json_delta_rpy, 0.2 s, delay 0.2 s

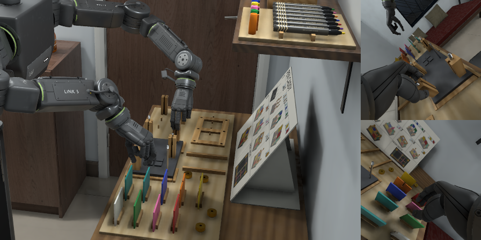R 485 -263 161, 0 0 -100, 100 0 0, 18, tips 13 24 105, 20 55 106, 5 55 105, -8 34 56, -18 32 50. L 532 90 92, -1 -1 -100, 4 100 -1, 17, tips 12 -24 104, 20 -54 105, 5 -54 105, -8 -36 47, -18 -35 42. Base. Camera 726 -1442 868, -11 89 -44, 99 14 4

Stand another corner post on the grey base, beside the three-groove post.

{"left": {"grip": 0.27, "thumb": {"thumb_x": 0.3, "thumb_y": 2.2, "thumb_z": 0.2}, "index": {"index_x": 0.2, "index_y": -1.8, "index_z": -0.1}, "middle": {"middle_x": 0.1, "middle_y": -1.6, "middle_z": 0.0}}}
